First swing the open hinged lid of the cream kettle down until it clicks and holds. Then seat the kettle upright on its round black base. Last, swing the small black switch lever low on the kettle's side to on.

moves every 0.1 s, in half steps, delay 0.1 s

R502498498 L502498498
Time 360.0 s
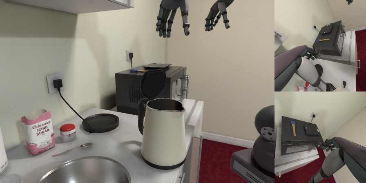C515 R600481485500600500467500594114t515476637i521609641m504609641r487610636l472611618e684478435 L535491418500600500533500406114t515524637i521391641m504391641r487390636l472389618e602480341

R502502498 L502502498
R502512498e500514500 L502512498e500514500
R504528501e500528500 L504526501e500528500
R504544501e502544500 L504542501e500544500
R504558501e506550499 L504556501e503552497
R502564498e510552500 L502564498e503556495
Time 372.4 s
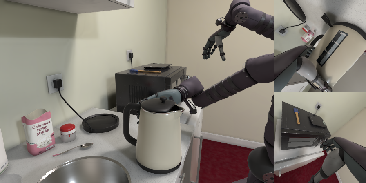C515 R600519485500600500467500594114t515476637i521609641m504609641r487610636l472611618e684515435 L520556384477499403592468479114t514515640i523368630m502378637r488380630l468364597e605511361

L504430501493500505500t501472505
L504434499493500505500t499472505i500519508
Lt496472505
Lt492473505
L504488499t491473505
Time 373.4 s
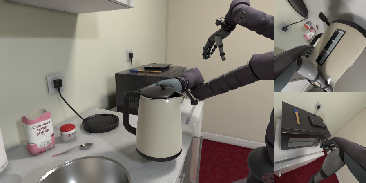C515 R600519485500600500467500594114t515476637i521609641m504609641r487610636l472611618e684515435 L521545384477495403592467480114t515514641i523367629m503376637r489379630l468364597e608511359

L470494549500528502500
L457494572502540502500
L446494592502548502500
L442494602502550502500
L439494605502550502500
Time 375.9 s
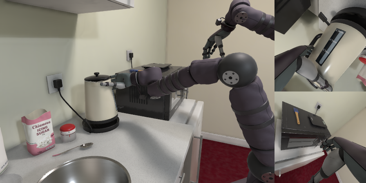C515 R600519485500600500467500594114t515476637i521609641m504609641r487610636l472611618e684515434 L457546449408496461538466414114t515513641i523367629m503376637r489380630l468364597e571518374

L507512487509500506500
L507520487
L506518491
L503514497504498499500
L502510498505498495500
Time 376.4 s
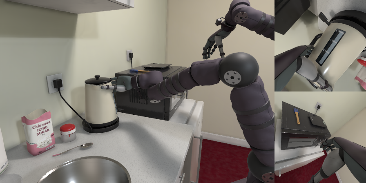C515 R600519485500600500467500594114t515476637i521609641m504609641r487610636l472611618e684515434 L457550447408495461538469413114t515513641i523367629m503376637r490380630l468364597e571518374

L502506500505498495500
hold
L502496498
hold
hold
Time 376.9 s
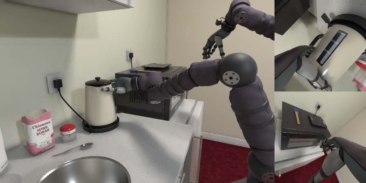C515 R600519485500600500467500594114t515476637i521609641m504609641r487610636l472611618e684515434 L457552447408498460538469413114t513513641i523367630m502376637r489379630l468364597e570518374

L502498498500500500500t500487503i500509504m500507501r498503501
Lt501500500i500500501m500500501r500500501
Lt500502499i500498498m500498498r500498498
Lt499504499i500496496m500496497r500496497
Lt499513495i500495493m500492492r499494494l500501501
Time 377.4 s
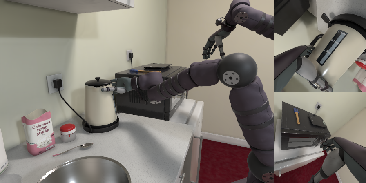C515 R600519485500600500467500594114t515476637i521609641m504609641r487610636l472611618e684515435 L457552448408497460538469413114t515515640i523365629m503374636r490378630l468364597e570518374

Lt500526485i499496491m501490487r498488490l501502502
Lt501527482i499501496m501494490r497488490l501502502
L506500501502500498500t501519487i499503501r497491492
L516500502503498495500t502509494i499504503m500501500r499498498l500501501
L531498507507498489500t503504497r500501501
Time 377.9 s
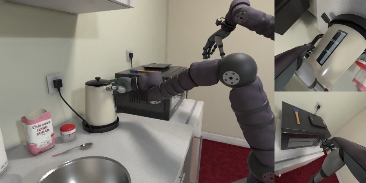C515 R600519485500600500467500594114t515476637i521609641m504609641r487610636l472611618e684515435 L457552447408498460539469413114t514542624i522363620m504365623r488366618l469366599e570518374

L551500512508498481500t500502498
L566506515512496474500
L572524508519496463500i500501500
L571544496525494454500
L567562487528492449500
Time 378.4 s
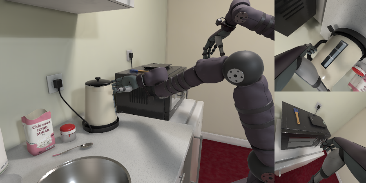C515 R600519485500600500467500594114t515476637i521609641m504609641r487610636l472611618e684515435 L467554450410513459536470412114t515548621i521366623m504366624r487366618l469366600e574517373

L562570481529492447500
L553564483526492451500
L544552486522494458500
L529532490515496473500
L516516493
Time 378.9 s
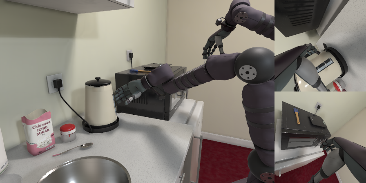C515 R600519485500600500467500594114t515476637i521609641m504609641r487610636l472611618e684515435 L479569447423549461531475408114t515548621i521367623m504366624r487366618l469366600e580514370

hold
hold
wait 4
L503496497
hold
hold
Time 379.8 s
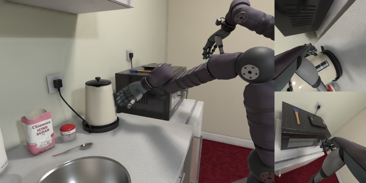C515 R600519485500600500467500594114t515476637i521609641m504609641r487610636l472611618e684515435 L481572446426555461530476408114t515548621i521367623m504366624r487366618l469366600e581514369

hold
L499516496
L497532493
L497544493
L499540496
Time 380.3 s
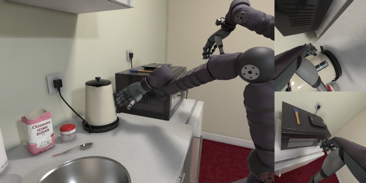C515 R600519485500600500467500594114t515476637i521609641m504609641r487610636l472611618e684515435 L480573446426555461530476408114t515548621i521367623m504366624r487366618l469366600e581514369

L501536496
L503532497
L502522498
hold
hold
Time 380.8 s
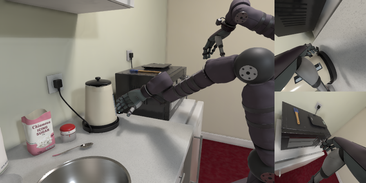C515 R600519485500600500467500594114t515476637i521609641m504609641r487610636l472611618e684515435 L480581445426555462530476408114t515548621i520367623m504366624r487366618l469366600e579515370

Li502500501
hold
Li503499501
L502486498
L506464501
L517438498i503500500
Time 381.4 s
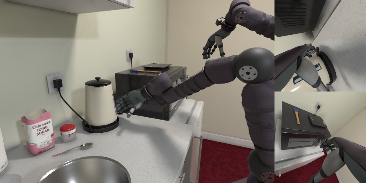C515 R600519485500600500467500594114t515476637i521609641m504609641r487610636l472611618e684515435 L480581445426556462530477408114t515548621i521366624m504366624r487366618l469366600e579515370

L537420492i500501500e542488485
L557410482e561484475
L572408473i499500499
L576414472
L570426473
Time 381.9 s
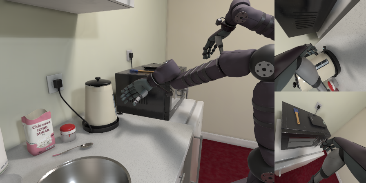C515 R600519485500600500467500594114t515476637i521609641m504609641r487610636l472611618e684515435 L488565443426555462530476408114t515548621i522367624m504366624r487366618l469366600e588513366

L552446479
L531468489
hold
hold
hold
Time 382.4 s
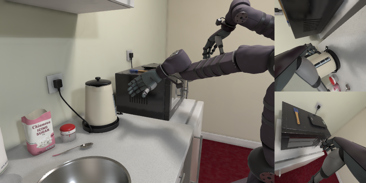C515 R600519485500600500467500594114t515476637i521609641m504609641r487610636l472611618e684515435 L496557440426555462530476408114t515548621i522367623m504366624r487366618l469366600e596512361

hold
hold
hold
hold
hold
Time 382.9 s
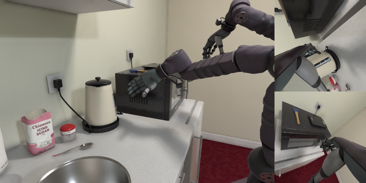C515 R600519485500600500467500594114t515476637i521609641m504609641r487610636l472611618e684515435 L496557440426555461530476408114t515548621i522367623m504366624r487366618l469366600e596512361

hold
hold
hold
hold
hold
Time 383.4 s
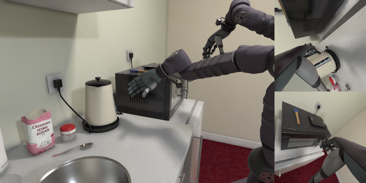C515 R600519485500600500467500594114t515476637i521609641m504609641r487610636l472611618e684515435 L496557440426555461530476408114t515548621i522367623m504366624r487366618l469366600e596512361

done
